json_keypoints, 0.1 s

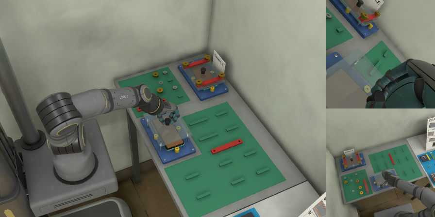R 403 37 887, 0 0 -100, 100 9 0, 13, tips 13 26 104, 18 51 105, 3 51 105. Base. Camera 89 -765 1923, 23 62 -75, 94 -35 0
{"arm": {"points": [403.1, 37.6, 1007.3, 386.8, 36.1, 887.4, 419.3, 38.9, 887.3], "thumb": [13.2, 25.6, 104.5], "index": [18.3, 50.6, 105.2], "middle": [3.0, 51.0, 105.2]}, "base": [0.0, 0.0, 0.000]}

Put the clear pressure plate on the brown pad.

{"arm": {"points": [403.6, 37.7, 1002.2, 393.5, 36.5, 882.2, 413.5, 38.4, 882.2], "thumb": [14.1, 36.4, 101.5], "index": [17.7, 43.8, 103.1], "middle": [3.5, 47.5, 103.1]}}
